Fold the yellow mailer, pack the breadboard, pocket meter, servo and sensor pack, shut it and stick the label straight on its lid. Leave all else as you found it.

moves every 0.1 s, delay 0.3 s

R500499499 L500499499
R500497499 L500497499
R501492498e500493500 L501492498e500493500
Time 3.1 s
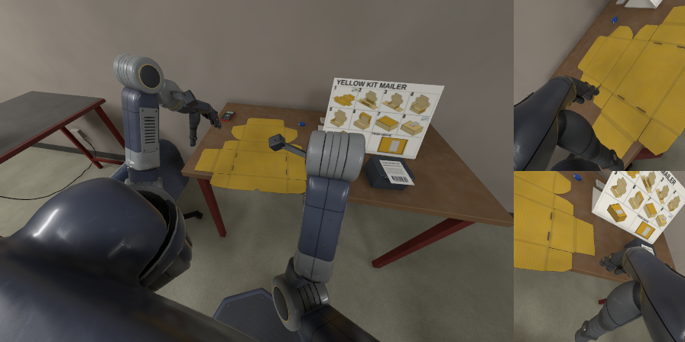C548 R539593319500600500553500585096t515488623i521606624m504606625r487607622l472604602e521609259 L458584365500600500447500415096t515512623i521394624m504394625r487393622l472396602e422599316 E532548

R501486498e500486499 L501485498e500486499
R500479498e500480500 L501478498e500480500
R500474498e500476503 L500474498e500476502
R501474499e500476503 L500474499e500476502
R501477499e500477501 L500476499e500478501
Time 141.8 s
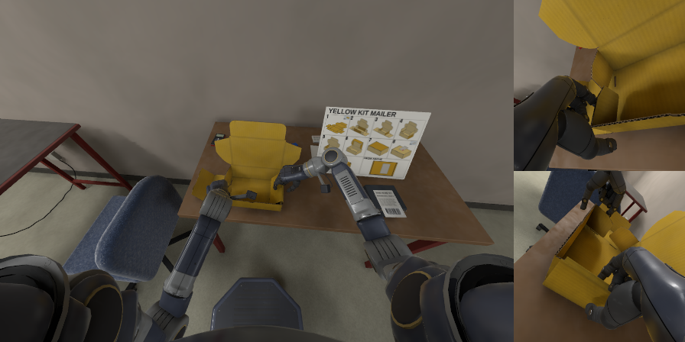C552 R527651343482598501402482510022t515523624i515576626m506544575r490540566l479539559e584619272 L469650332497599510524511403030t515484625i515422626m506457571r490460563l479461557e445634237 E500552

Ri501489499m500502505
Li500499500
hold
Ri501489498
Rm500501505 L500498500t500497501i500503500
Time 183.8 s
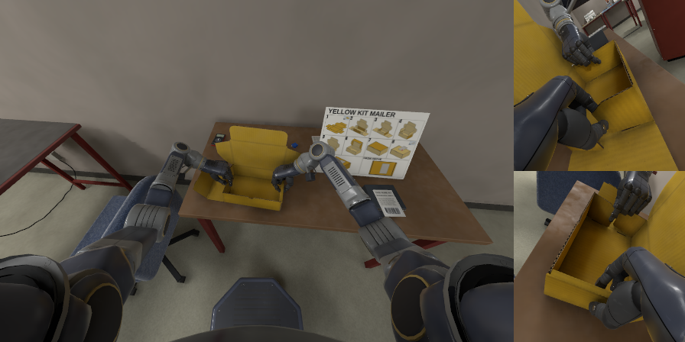C552 R524654345493597478404499527004t511528623i519545620m506549568r491543552l478542550e582615283 L469657354537592486408538505000t515458622i517447624m507455563r489457556l478458551e428611293 E500552

Rm500499499
hold
Lt504479491i505525487
L501504500t501493497i501509496
L501503500499499500500t500501500i500499500
L501501500500498500500t500502500i500498500e495504495
L501495501501497500500t500501500i500500499
L501480499501492500500t501502500i500500499
Rt507534486m500499499 L502465497502488500500t501503500i500498500
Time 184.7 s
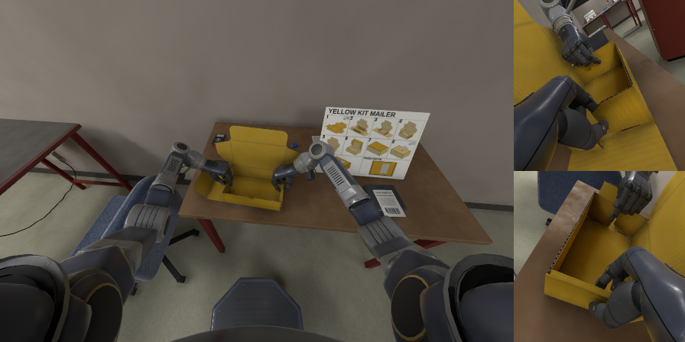C552 R524654345493597478404499526004t511528623i519545620m506549567r491543552l478542550e582614283 L469657354537592486408538504000t515459622i516445625m507455563r489457556l478458551e428612292 E500552

Rm500499499 L512463490504485500500t501510501i499491500m500499503r500502503l500500503
Rm500499499 L525469482504484499500t500507502i499495501m500501511r501503510l501503509
Ri503486492m500499498 L534476476504484499500t500498501i500504500m500501510r500502508l501502507
L539481474504484499500t501487498i502514497m500501504r500500503l501501502
L542485474504485499500t501489497i501511497m500500498r500500498l500499498
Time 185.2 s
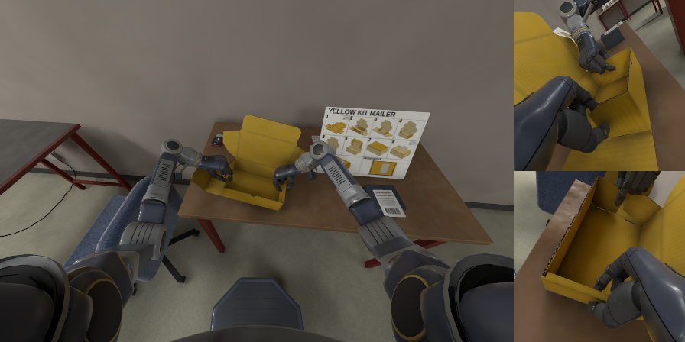C552 R525655345492597475404499528003t513528623i519544619m506548566r491543553l478542550e582614283 L471644351538592496408537491002t515465622i516441624m507455564r490457557l478459552e426620280 E500552

Rm500499499 L543487476504485500500t501491498i501507498r500500497
L545493481504484500500t501494498i501505498m500500498
L547500486504483499500t500506502i499494502m499500504r500500504l500501503
L549508490504483499500t500501502i500498502
L549512494504484500500i499498502m500500503
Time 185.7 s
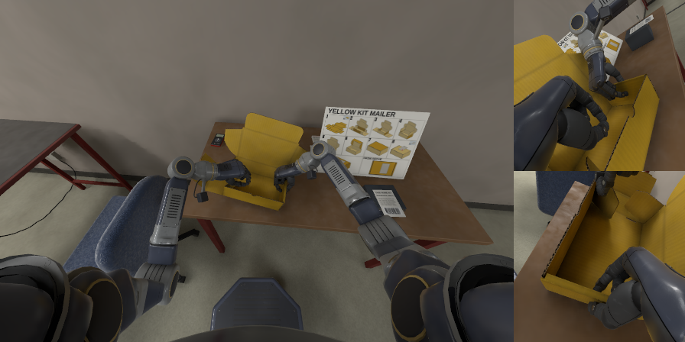C552 R525655345491596474404499528003t513528623i518544619m506546564r491543553l478542550e582614283 L492634338537592515414540467000t515460622i517448623m507456571r490459562l479460556e437631259 E500552

L546513496505485500500t500497501i500502501r500500501
L541512496505487500500t499495500i500504500
L527509497503492500500t500492498i501508498r500500499
Lt502478491i504522490m500500497r500500497l501499498
Lt505466482i507533481
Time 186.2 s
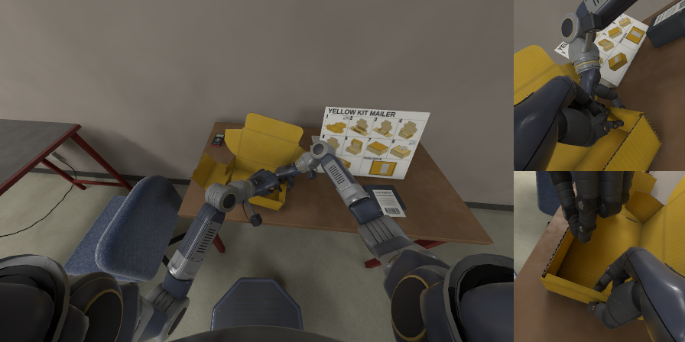C552 R525655345491596474404499528002t513528623i518544619m506546564r491543553l478542550e581614283 L517636333530590532428543446000t515461624i516445626m506457574r490459566l478461559e443634246 E500552

L499502502t505464480i507535478m500500497r500500497l501500497
Li507535478m500500497r500500497l500500498
Li507534478m500500497r500500497l500500498
R498513499498500501500 Lm500500497r500500497l500500498
R497512499499500499500 Lm500500497r500500497l501499498
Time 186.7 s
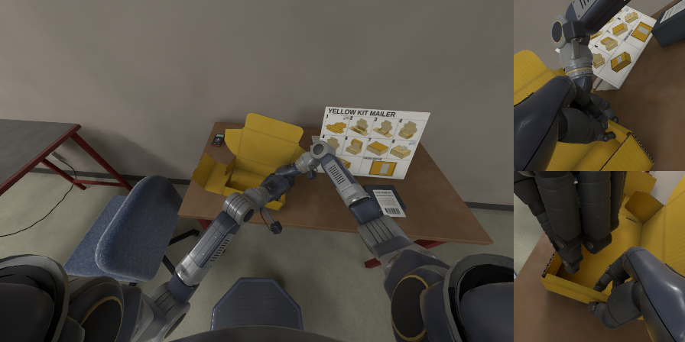C552 R525655345491596474404499529002t513528623i518544619m506546564r491543553l478542550e581614283 L524638332528589537432545442000t513456624i517449625m506456571r490459563l479460557e443634247 E500552

R496511499499500498500e500499501 Lm500500497l500499498
R495510499499499497500 Lt509467481m500500497r500499497l500499498
R496509499500499498500 Lm500500497l500499498
R496509498501499499500 Lm500499498
R497509498501500499500 Lr499499499l500499499
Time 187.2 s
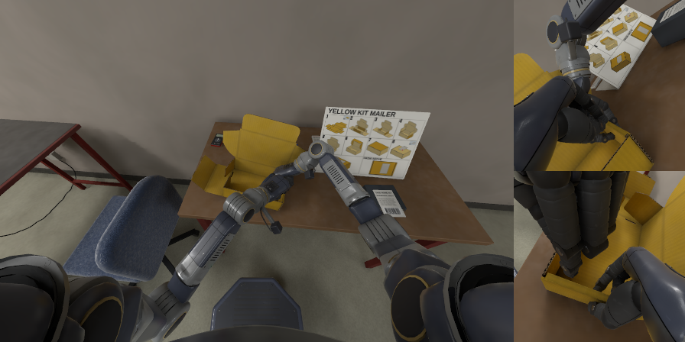C552 R524655345495597475404502528002t513528623i518544619m506546564r490543554l478542550e582613284 L524638332527589537432545442000t510455623i517450625m506456566r490459559l479459553e443634246 E500552

R497508498500500499500 Lm500499499
R498508498500500499500 Lr500498499
hold
R499508498 Lt510478487i503517489
Li503514491
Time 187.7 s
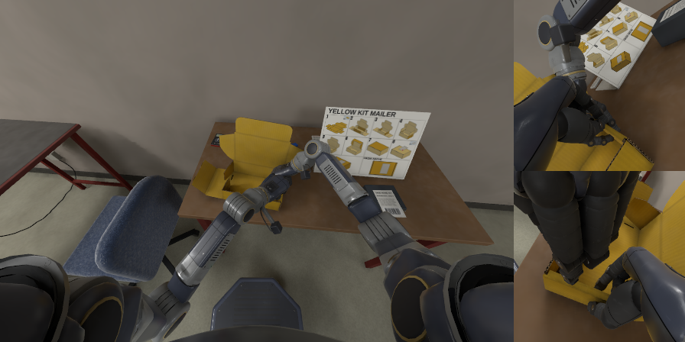C552 R523655345500597477404507527003t513528623i518545619m506546564r490544555l478542550e582613284 L524639332527589537432545442000t508450621i518456623m506455563r490458556l478458551e443634246 E500552

hold
Li504516488
L499499500
L496492501499501500500t509488494i502509494m500502502r500501501l501501501
L491482503498502501500t507501501i499495502m500500504r500502504l501502503
L480480507496503503500t504522506i496476507m500502510r500501506l501503506
L469483512495504504500t503529506i496473506m500501507r500502508l500502506
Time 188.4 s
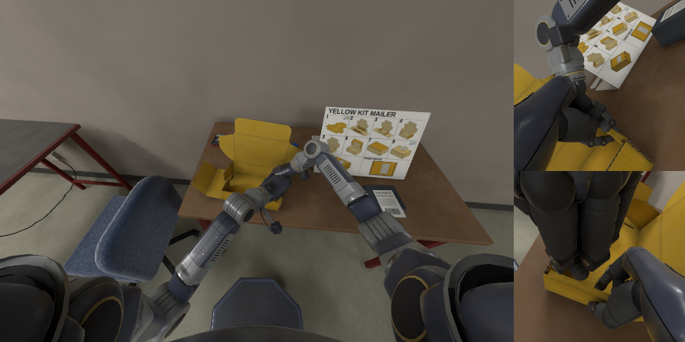C552 R523655345501597477404507527003t513528623i518545619m506546564r490544555l478542550e582612284 L524638332527589537432545442000t509444618i520465618m506454562r490457556l478458551e443634246 E500552

R498508498500500501500 L460487515495506504500t504527505i496474506
R497508498501500500500 L455491518495506505500t507518503i498479504m500501504l500500503e487495522
R496507498501500499500 L453494519495506505500i499491501e484494524
R496507498501499499500 L452495519495506505500r500500501
R497507498501499500500 L453496519495505505500
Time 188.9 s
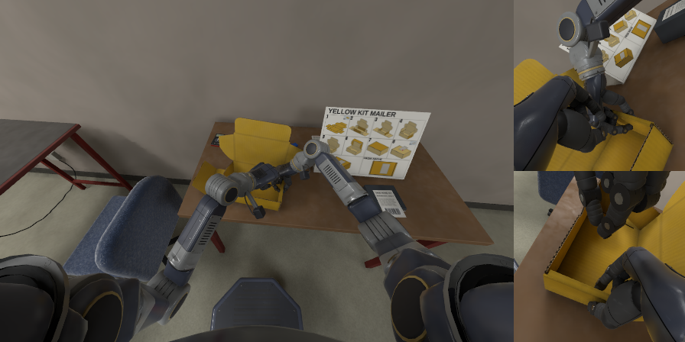C552 R523655345501597478404507527003t513528623i518545619m506546564r490544555l478542550e582613284 L512630336525592529426537444007t511470624i516440624m506456570r490460565l479461558e442633254 E500552

L453499520494505505500t501498500i500502500
L454505521494506504500t501494499i501504499
L456510522495506504500t500498500i500502500
R498507498500500501500 L458515523495505505500t500496499i500504499
L460519523495505505500t501486496i501514496m500500498r500500498l500499498
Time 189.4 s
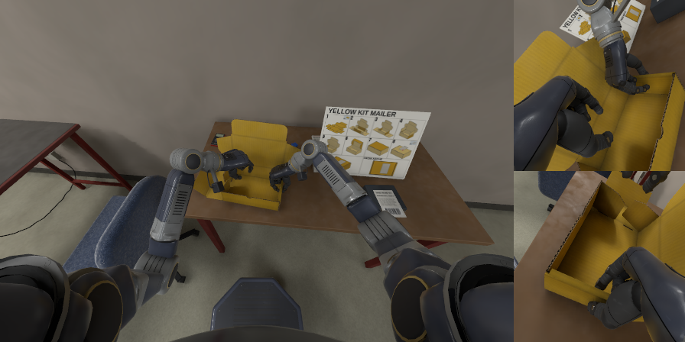C552 R522655345504598480404509526003t513528623i518545619m506546564r490544555l478542550e582612285 L486628346518597518418525449016t515475624i515431625m506457574r490460566l479461560e433628267 E500552

L461521522495505504500t500497500i500503500m500499500r499500500l500499500
L464520520496504504500t500501502i500499502m500500501
L477512513498502503500t500499500i500501500m500500501r500499500
L491504505t500502501i500499501r501500500l500501500
Lt501493498i501507498m500500499
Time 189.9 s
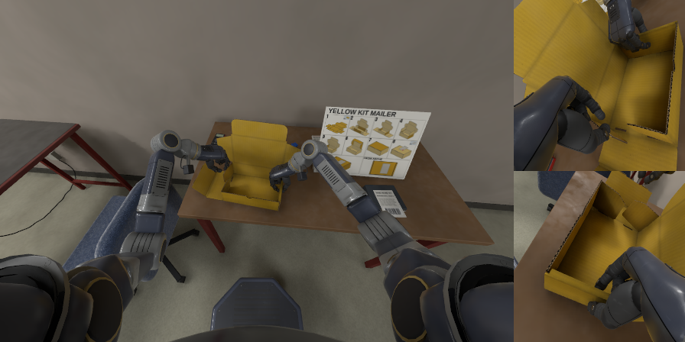C552 R522655345504598480404510526003t513528623i518545619m506546564r490544555l478542550e582612284 L463636358512599506411514457000t516464622i516442623m506457573r490460565l478460559e425621278 E500552

Lt499502501i499498501m499500500r500500501
L501501500t500500501i500500501
L502508507501495499500t500499501i500501501m500500501
L504517515502488497500t500496500i500504500
L505524513503483496500t500495500i500505500
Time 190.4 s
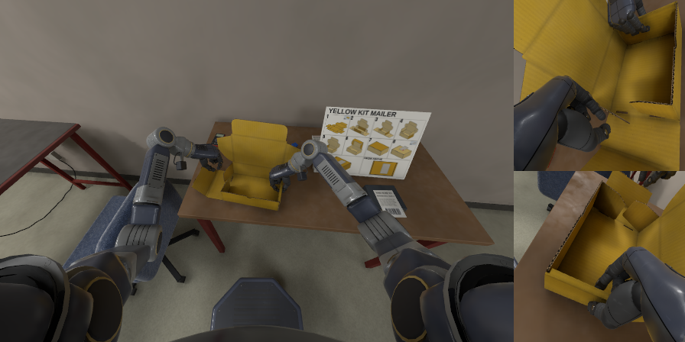C552 R522655345504598480404509526003t513528623i518545619m506546563r490544555l478542550e582612284 L457639362510599504410511458000t516464623i516443624m506457574r491460566l478461559e423618281 E500552

L505527505503482497500t499496500i500505500
L510519495502485498500t500496500i501505500
R499508498 L517507487502489498500t500496500
L522501486503491497500t501493498i502509497m500500499r500500499
L524500489505491496500t502480492i504522491m500500497r500500497l501499498
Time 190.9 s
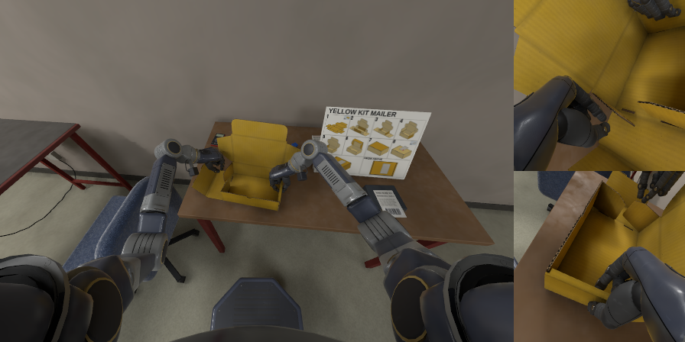C552 R522655345504598480404510526003t513528623i518545619m506546563r490544555l478542550e582612284 L459649367513599510422516440000t515461624i516445626m506457575r490460566l478461559e427623275 E500552

L525501494506489495500t504468484i506533482l501499497
L525502498508487493500t505464479i508537477m500500497r500500497
L522503502510486492500t503482493i503516493m500500497r500500497l500500498
L520503505511486493500i503516493m500500497r500500497l500500498
L518503508511487494500t506477490i504522489m500500497l500500498
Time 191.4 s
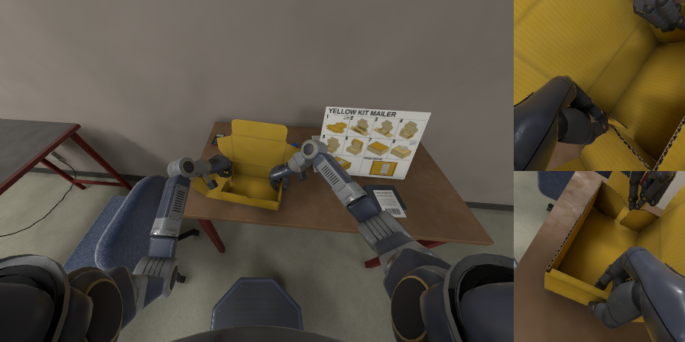C552 R522655345504598480404510526003t513528623i518545619m506546563r490544555l478542550e582612285 L471651362516597520437526427000t514458624i517450625m506457572r490460564l479460558e435630262 E500552

L516504510511488494500t507466482i507533480m500500497r500499498l500499498
L512504511510490495500m500500497r500499498l500499498
L509503511508493497500t508465482i507533480m500500497r500499498l500499498
L505502507505496498500m500499498r499499498l500499498
Lt510477488i504517488m500499498r499499498
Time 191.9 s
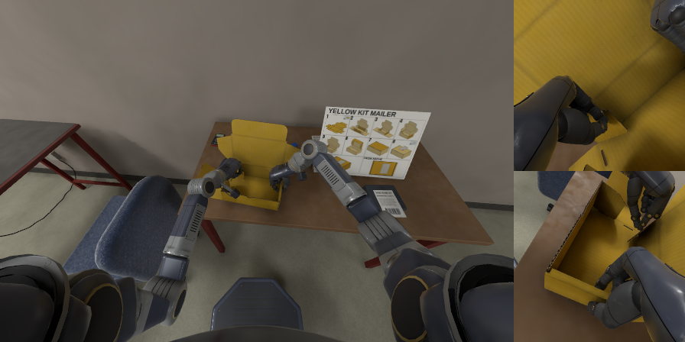C552 R522655345504598480404509526003t513528623i518545619m506546563r490544555l478542550e582612285 L482652366521588542461547421000t511457624i517451625m506457567r490459560l479460554e442633251 E500552

L495498494496504502500t509483492i502511492
L489496487491509505500t509487495i502508495m500501499
L483493486489513506500t508492497i501504498m500501501r500500501l501501501
L481490488488514506500t508502501i499493503m500502504r501502503l500501501
L480487490488515507500t507515504i497481505m500502507r500502506l500501504
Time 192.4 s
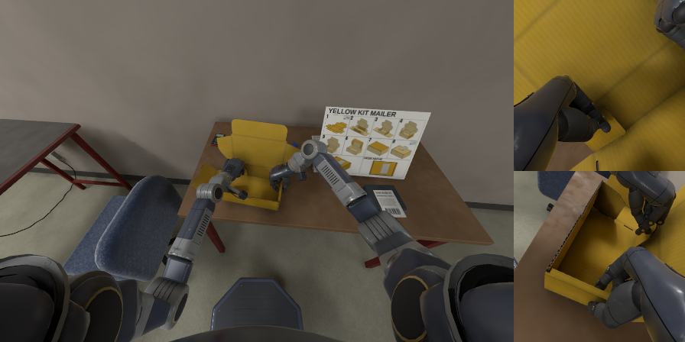C552 R522655345504598480404509526003t513528623i518545619m506546563r490544555l478542550e582612285 L484652368521585548465552422000t509446619i520465619m506454565r490458557l478458552e442633250 E500552

L479486491489515507500t507516504i497479505m500501505r500501504l500501504
L481483495490515507500r500500503e479489531
L484480499491515508500t507513504i497483506m500500504r500500502l500500502
L482479501492516508500t506514503i497484504m500500503r500500502
L479479501493517507500t502505501i499495501r500500502l500500502
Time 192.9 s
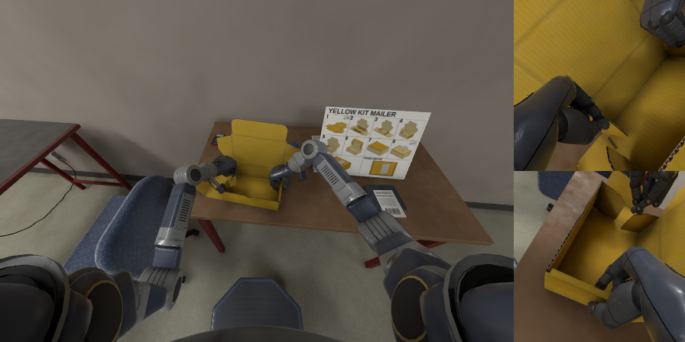C552 R522655345504598480404509526003t513528623i518545619m506546563r490544555l478542550e582612285 L474647361519595525441531425000t508451620i519459619m506456571r490460562l478460555e437631258 E500552

L468481502495517506500t501509500i499491500r500500502
L457484502496517504500t501502500i500497500l501500501
L453492504497518503500t500509500i499490500l501500501
L456501506497518504500t500503500i500497500
L462513509497518504500t500510500i500490500l500501501
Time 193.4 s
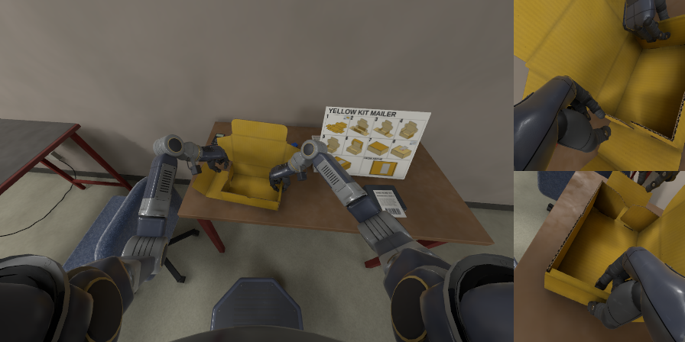C552 R522655345504598480404509526003t513528623i518545619m506546563r490544555l478542550e582612284 L462637360510599508418512444006t515468624i516438625m506456574r490460565l478460558e425622276 E500552

L469522511497517504500t500509500i500492500
L481517508499512503500
L493507503
hold
hold
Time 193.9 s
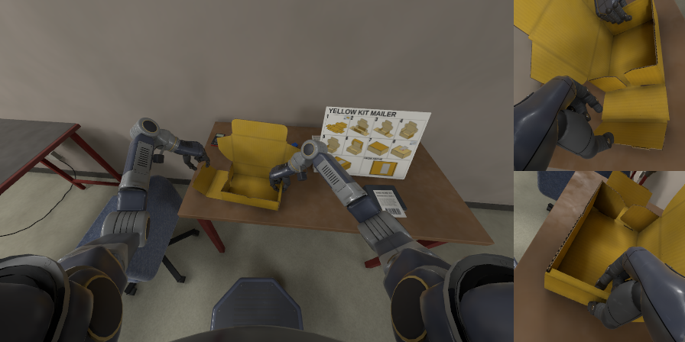C552 R522655345504598480404510526003t513528623i518545619m506546563r490544555l478542550e582612284 L440640364504600500404504474023t515479624i515426625m506456574r490460566l478461560e416609288 E500552

L500520500499499500500
L502537499t500495500i500504500
L515526495i500505500
L527504491t500491500i500508500
L524494488t500501500i500512500
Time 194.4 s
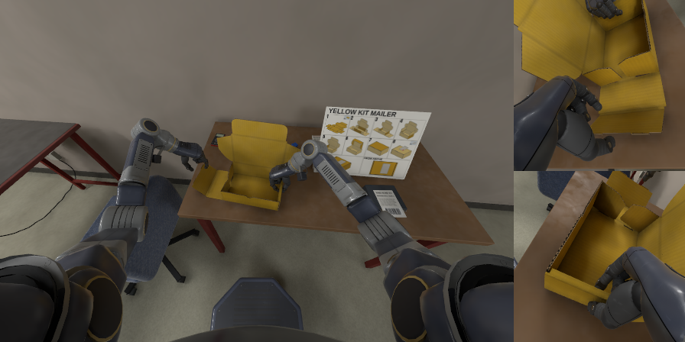C552 R522655345504598480404510526003t513528623i518545619m506546563r490544555l478542550e582612284 L437645365503600499403503478028t515483624i515424625m506456574r490460566l478461560e416608289 E500552

L514494488i500505500
R499506498 L505497493i500505500
R499504498 Li500505500
hold
R499504498 L500499498500499500500i501506500
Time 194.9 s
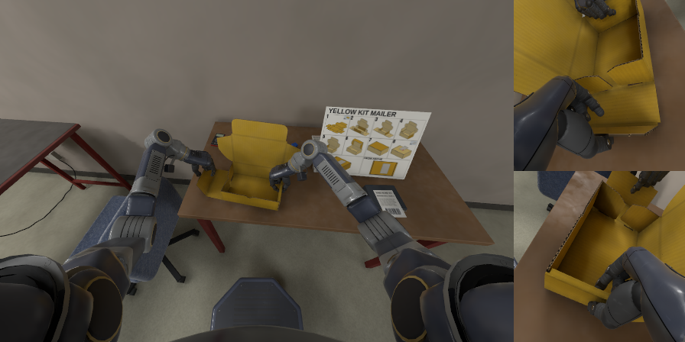C552 R522655345504598480404509526003t513528623i518545619m506546563r490544555l478542550e582612284 L447650360503600499403503478019t514480624i515436626m506456574r490460566l478461560e420614284 E500552

R499504498500497501500 L499499491500497500500i501506500
R499504497500494501500 L498500484500494500500t501499500i501506500e497511482
R499504497500493501500 L497500481500493500500i500506500
R499504497500493501500 L498500480500493500500t501494499i500504498
R500504497499493501500 L498500480500493500500t502482497i503514494m500500498r500500498l501499498
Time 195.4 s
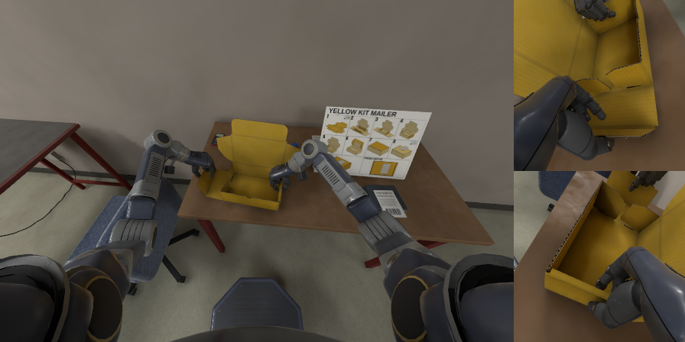C552 R522655344505598480404510525003t513528623i518545619m506546564r490544555l478542550e582612284 L447649358503600499403503476017t514481624i516443626m506456574r490460566l478461560e420616282 E500552

R501504497499493501500 L499500480500493500500t503470492i505523487m500500497r500500497l501500497
R501504498500492501500i504484490m500499499 L500499480500493500500t504466487i505527482m500500497r500500497l501500497
R500504498500493501500 L500499482500494500500t504476490i504519487m500500497r500500497l501500497
R500506498500496501500 L501500489t504479493i503517491m500500497r500500497
R501507498 L501500496499499500500t505478492i504519489m500500497r500500497l500500498
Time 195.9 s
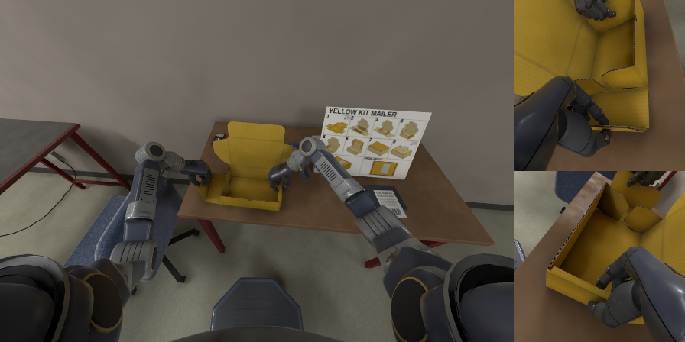C552 R522655344507598480401509513002t513528623i518546620m506546564r490544556l478542550e581610287 L446649348503600500407503463000t514469623i519457621m506456572r490460564l479461558e422623269 E500552

R501507498 L501500499t506476490i505522487m500500497r500500497l500500498
Lt506472489i505525485m500500497l500500498
Lt507471488i506525484m500500497r500499497l500499498
Lt507469487i506526483m500500497
R501507498 L500498499t508467486i506526482m500499498l500499499
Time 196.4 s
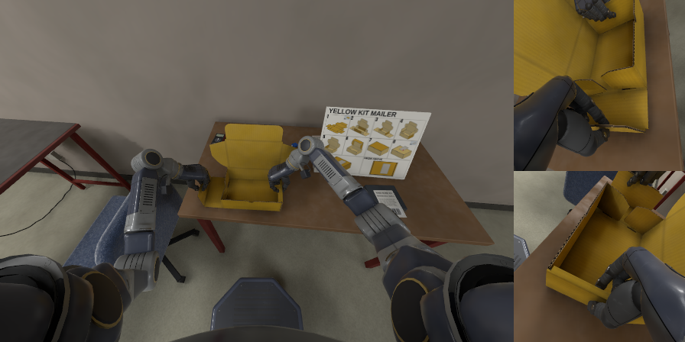C552 R522655344508598481401509506002t513528623i518546619m506546563r490544556l478542550e580610288 L446649343503600500410503457000t513468623i518458622m506456567r490460560l479461554e424626265 E500552

R500507498 L500491497t508467485m500499498r499499499l500499499
L501481495t508466485i506527481
R499507498 L507472495r500498499l500499499
L515467497
L524468499
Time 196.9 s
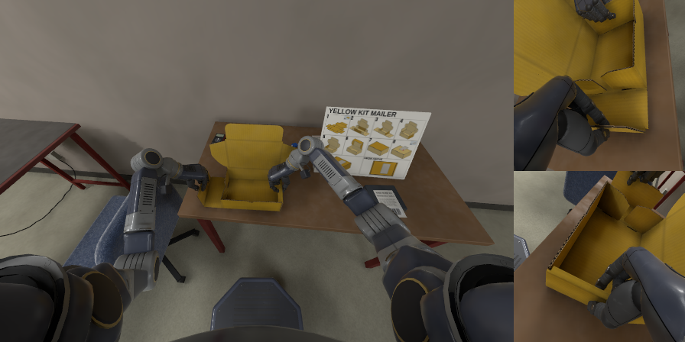C552 R522655344508598481401509506002t513528623i518545619m506546563r490544556l478542550e580610288 L446648343503600499409503458000t513468623i518459622m506455563r490459557l478459552e423626265 E500552

Ri503486492 L531473499
L537481498
L538488497
L524494498
L507499499
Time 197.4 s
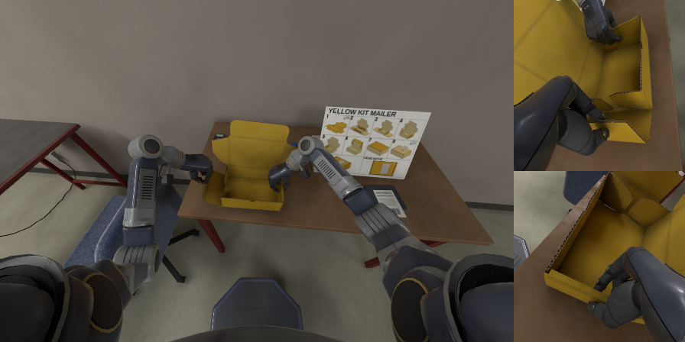C552 R522655344508598481401509507002t513528623i518545619m506545563r490544556l478542550e580610289 L455632341503600500410502457000t512468623i518458622m506455562r490457556l478458551e423624270 E500552

L490508500t510467485i507528480
L479518501
L476529501
L480535501
L489525500
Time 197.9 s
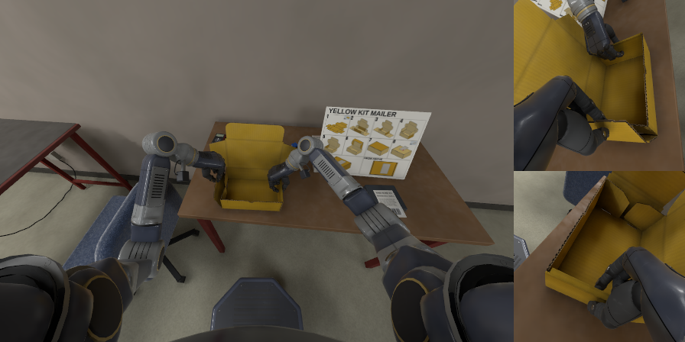C552 R522655344508598481401509506002t513528623i518545619m506545563r490544556l478542550e580610289 L463630341503600499410502457000t512468623i518458623m506455562r490457556l478458551e425624272 E500552

L499511500t509474490i505522486
Lt503491498i501508496
Lt501500500i500499500
Lt500501500i499498501
Ri503485490 L502501500t501502500i498498501
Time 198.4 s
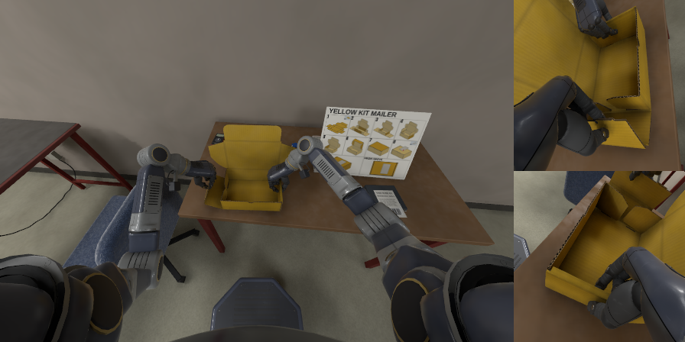C552 R522655344508598481401510506003t513528623i518545619m506546563r490544555l478542550e580609289 L455642341502600500410502457000t511469623i518458622m506455562r490457556l478458551e426626266 E500552

Lt501503500i499498501
Lt503510500i497479501m500501505r500500503l500502504
R502507498499500501500 Lt505519500i497468499m500501506r500501504l500501503
Lt505522500i498475500m500500506r500502507l501502506
Lt505517500i500486500m500500504r500501504l501500503
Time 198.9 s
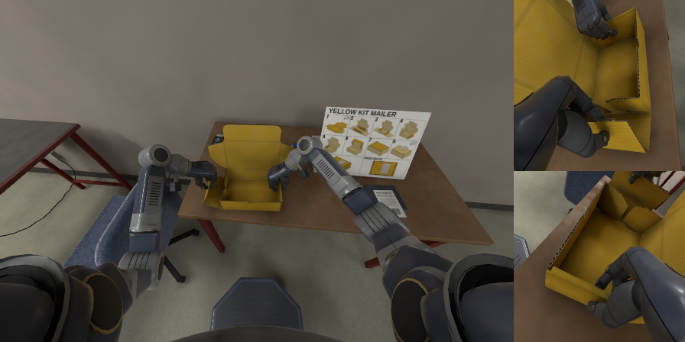C552 R521655344508598481401510506003t513528623i519545619m506546563r490544555l478542550e580609289 L455642341503600500409503458004t510473623i517453624m506455562r490457556l478458551e426626266 E500552

L499499500t503510500i500496501m500500505r499499503l500500503
L494493500t501501500m500501504r500500502l500500502
L488485500t499493501m500500503r500500502
L487472501t498491501
L489464501500501499500t498491501r500501501l500500501
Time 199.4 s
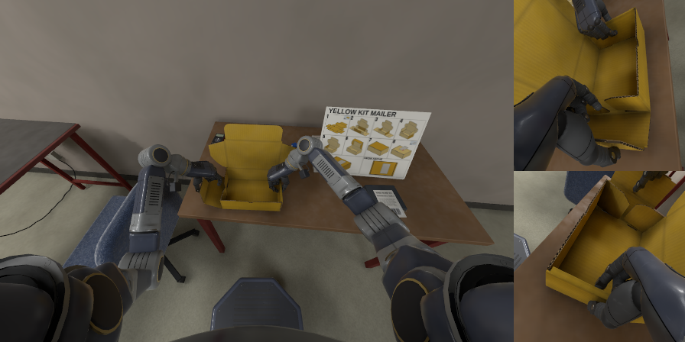C552 R522655344509598481401510506002t513528623i519546619m506546563r490544555l478542550e580609289 L455642341503600499409503458044t517499623i515423625m506456571r490459563l479460557e426626266 E500552

L487473504501505494500t499492500r500501501
L484488507502509488500t500498500i500503500r500501501e486489509
L481495509502511485500t500497500
L481496509502511485500t500496500
L482497509502511485500
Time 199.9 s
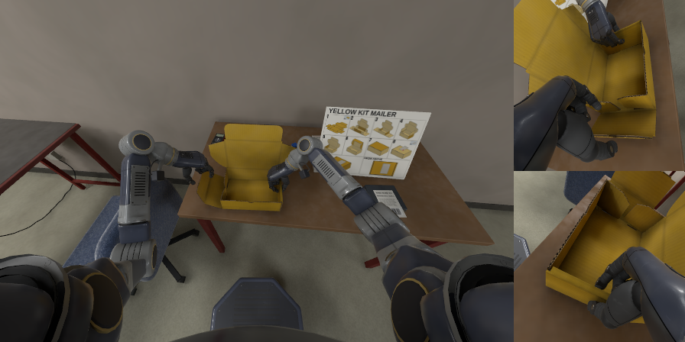C552 R522655344508598481401510506002t513528623i519546619m506546563r490544555l478542550e580609289 L449629342507600500408506461034t515488625i515422625m506456574r490460565l478460559e421622272 E500552

L482497509503512485500t500499500i500501500
L482497509503512485500t500494499i501507499m500500499r500500499
L484497509502511487500t500498500i500500501m500500501r500499500
L490498506501506492500i500498500m500500501r500500501
Lr500500501
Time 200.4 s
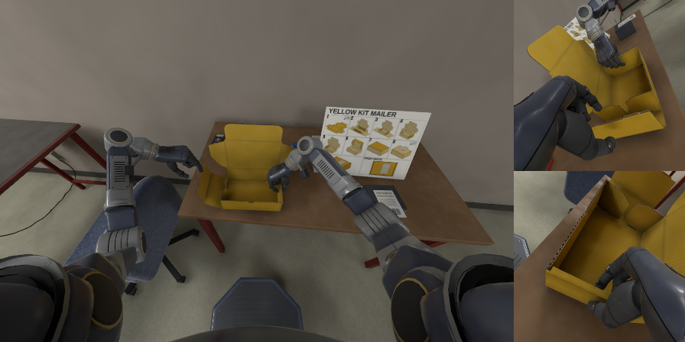C552 R522656344509598481401510506002t513528623i519546619m506546563r490544555l478542550e580609289 L439627347535594500408534481028t515484625i515425625m506456574r490460566l478460559e414615278 E500552

L501500499500500500500
hold
hold
hold
L499520498500499496500t500502500i500498500
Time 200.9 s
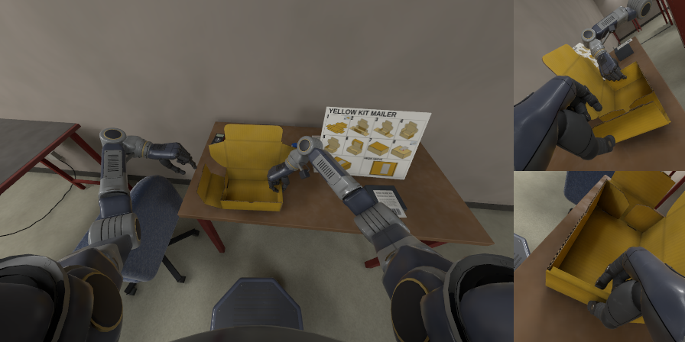C552 R522656344509598481401510506002t513528623i519546619m506546563r490544555l478542550e580609289 L435626350547588497412547491026t515482624i515425625m506456575r490460566l478460559e412610283 E500552

R500506498 L497540495499499492500t500504500i500496500
L496545494499499491500t500503500
L498537495500499492500t500503500i500496500
L505524495501501493500t500503500
L513511496502503495500t500504500i500497500
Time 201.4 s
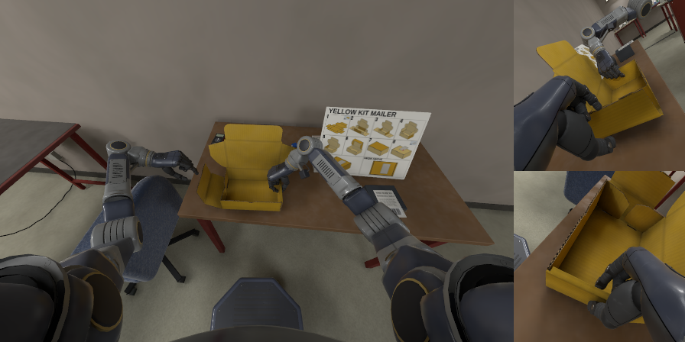C552 R522656344509598481401510506002t513528623i519546619m506546563r490544555l478542550e580609289 L434637348554584497416553490030t515484625i515422625m506456575r490460566l478460559e413612282 E500552

L517504497502502497500i500497500
L519502498501500497500
L520502499500500497500
L521501499500500497500
L525501498500500497500
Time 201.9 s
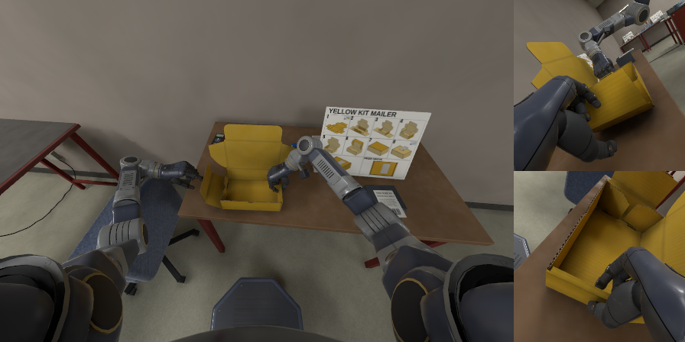C552 R522656344509598481401510506002t513528623i519546619m506546563r490544555l478542550e580609289 L440646346562578498422562493037t515489625i515418625m506456575r490460566l478460559e416614281 E500552

L530500498500500497500i499499501
L532499498
L532499499500500500500
L530498503500500503500e508505496
L527497505500500506500t500496500
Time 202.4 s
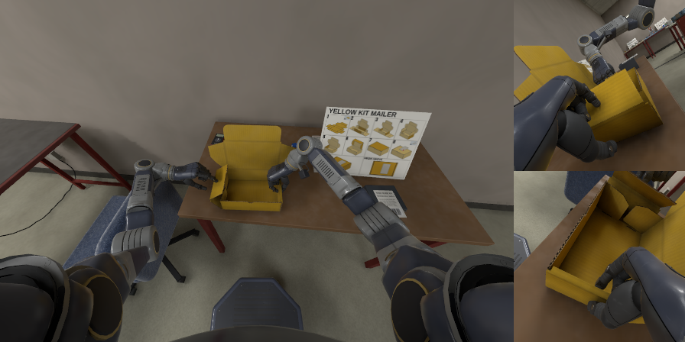C552 R522656344509598481401510506002t513528623i519546619m506546563r490544555l478542550e580609289 L453646346567574497426567492038t515489625i515416626m506456575r490460566l478460559e422619278 E500552

L522496503500500511500t500495500i501501499
L518497501501500513500
L510499500501499509500i500504500
L503500499t500497500i500504500m500500499
L500500499t501486498i501515499m500500497r500500498l501500499
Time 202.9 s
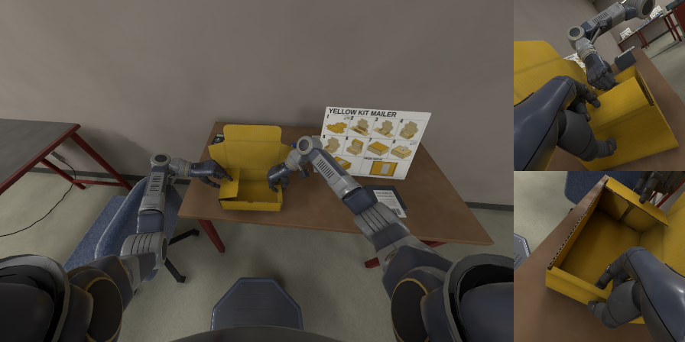C552 R522656344509598481401510506002t514528623i519546619m506546563r490544555l478542550e580609289 L467645347557582497418557493034t515486625i515418625m506456575r490460566l478460559e427622276 E500552

Lt501478496i502522496r500500497l501500497
Lt501486498i501513498m500500497r500500497
Lt501491499i500503500m500500497r500500497l500500498
Lt501496499i500497501m500500497r500500497l500500498
L504502500500501503500t501497499i500498500m500500499r500500499l500500499
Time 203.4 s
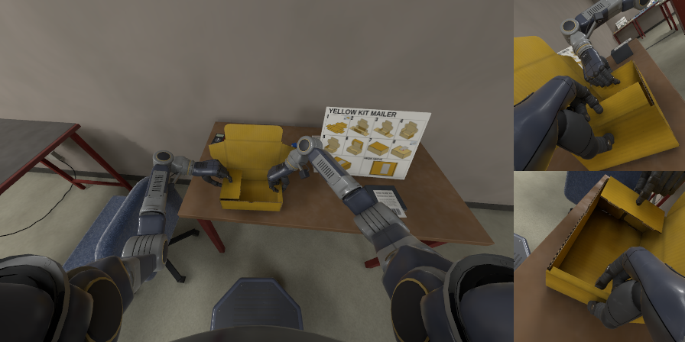C552 R522656344509598481401510506002t514528623i519546619m506546563r490544555l478542550e580609289 L468645347553585498415553492018t515477624i516433624m506456572r490460564l479460557e427623275 E500552

L506506501500501510500t500499500i500501500m500500501r500500501l500500501
L507509501500501515500t500498500i500503499m500500502r500500502
L505511499500501513500
L502513499500501510500t500491499i500502500m500500503r500500503l500501503
L500514499500500507500i500501501m500500502r500499501l500500502
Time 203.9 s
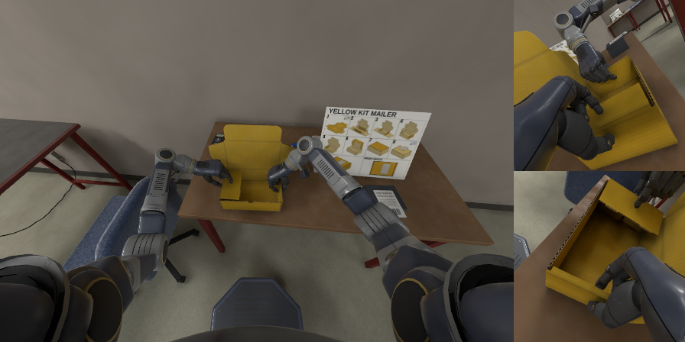C552 R522656344509598481401510506002t514528623i519545619m506546563r490544555l478542550e580609289 L469647347545590498411544493021t515480624i516432624m506456570r490460562l479460556e427622276 E500552

L499514498500500505500t501493499m500500501l501500500
L501514497i500502500m500500499r500499498
L503515496t501498500r500500499l500500499
L504517496t500500501i500500499r500501501l499500501
L506519496t500501500i500498500m500500502
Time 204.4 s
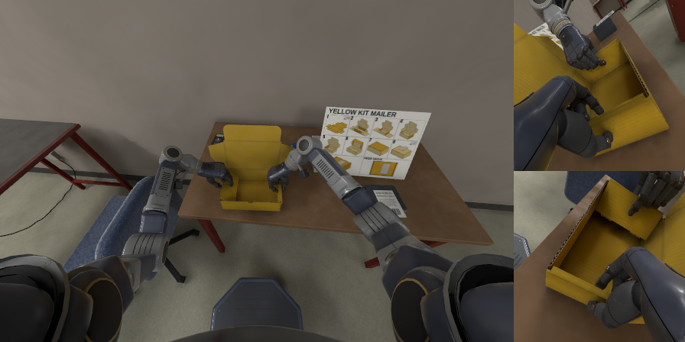C552 R521656344509598481401510506002t514528623i519546619m506546563r490544555l478542550e580609289 L468651348531595499405531494016t515476624i516433625m506456571r490459564l479461558e427622276 E500552

L507519496t500500499i500496500r500500501l500500501
L506518495t500500499i500496500m500501505
L505518495t500501500i500496501
L504515495m500502507
L503510495i500498500m500502508
